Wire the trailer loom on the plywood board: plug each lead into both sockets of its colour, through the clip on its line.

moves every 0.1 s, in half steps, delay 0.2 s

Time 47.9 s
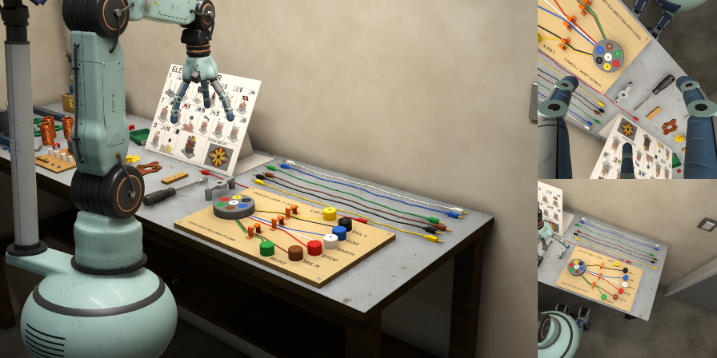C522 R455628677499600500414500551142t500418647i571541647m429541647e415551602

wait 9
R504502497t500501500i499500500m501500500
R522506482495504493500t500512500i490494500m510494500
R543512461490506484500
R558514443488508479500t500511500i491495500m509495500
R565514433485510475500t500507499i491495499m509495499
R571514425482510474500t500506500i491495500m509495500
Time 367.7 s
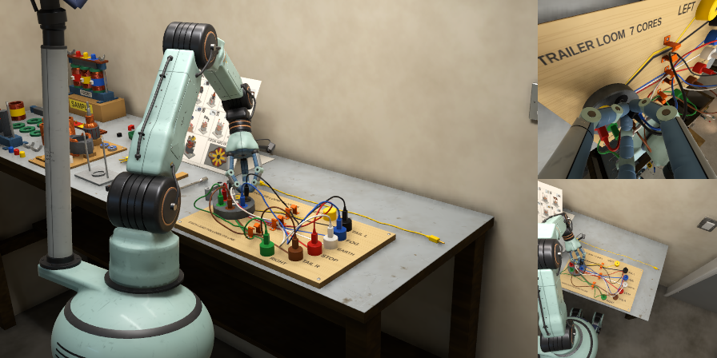C522 R480678667508581441503441419004t500495645i511505646m488505646e457577636

R501514498
Rt500502499
hold
hold
hold
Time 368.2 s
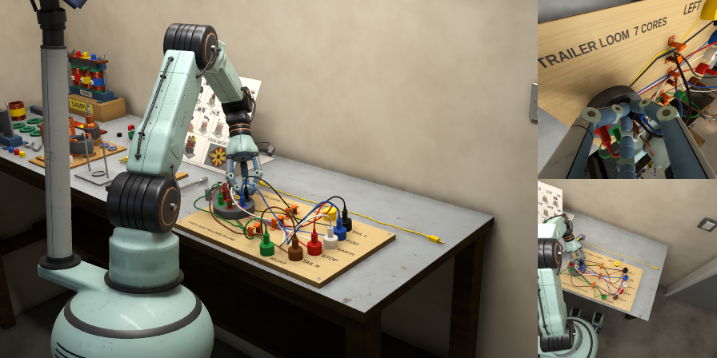C522 R480680667508581441503441419004t500495645i510506646m488506646e457578636

R503502499502500501500i487496493m513496493
R501496498504500502500t500501500i496499498m505499498
R500488496513500501500t500499500i501501500m499501500
R500482494523498503500t500497500i503502500m498502500
R499476491531498504500t500495500i504503500m496503500
R499476491536500506500t500488501i506505500m495505500
R500480489541500506500t500489501i504503500
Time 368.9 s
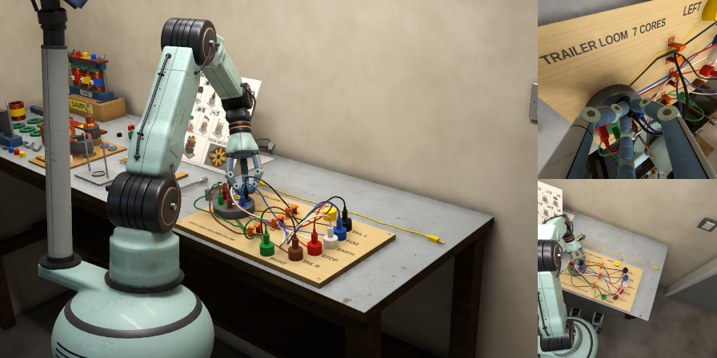C522 R480678667507586449504449414008t500493645i512506646m485506646e456573631

R500484489541498506500t500492501m500502500
R500488489535498505500m502500500
R499494491528500505500
R500498496516500502500
hold
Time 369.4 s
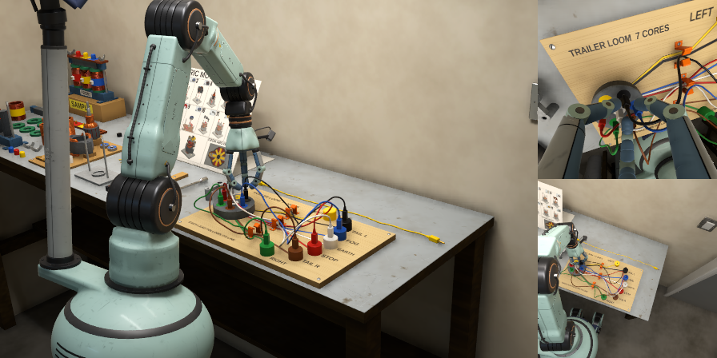C522 R480674664502599485507485401023t500481646i517510646m483510646e452559609

hold
R501502503499502502500t500505500i497498500m504498500
R501502503
R499502502i497498500m504498500
Rt500505500i496498500m504498500
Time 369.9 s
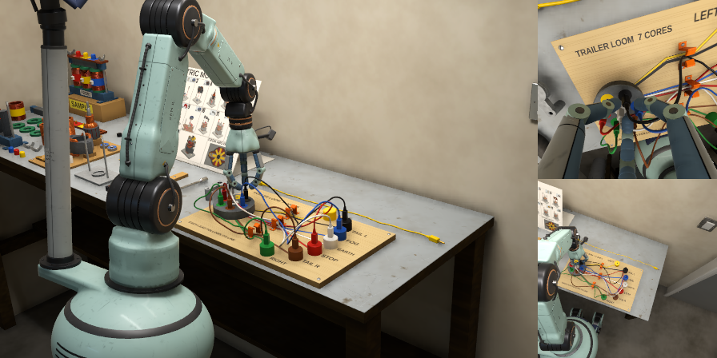C522 R480674664501599490506490401021t500482646i516510646m484509646e452558608

R498502499t500504500m504498500
R500504500t500504500i496498500m504497500
R500506500t500505500i496498500m504497500
R500508500i496498500m504497500
R500510500t500501500i496498500m500499500
